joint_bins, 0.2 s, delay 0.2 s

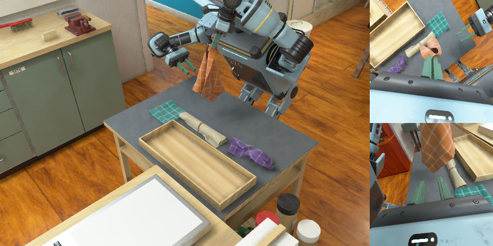R joints 99 44 -48 120 111 -55 -22, 449 -34 1026, 0 93 -37, 100 0 -1, 32. L joints 166 35 -82 81 -59 104 8, 483 165 1234, 23 -27 -94, -77 -64 0, 3. Torso joints 307. Base. Camera 1408 1125 1890, -48 -62 -62, -76 65 -6

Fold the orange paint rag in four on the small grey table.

127 128 128 128 128 128 127 74 121 127 137 126 126 132 156 11 129 128 128 128
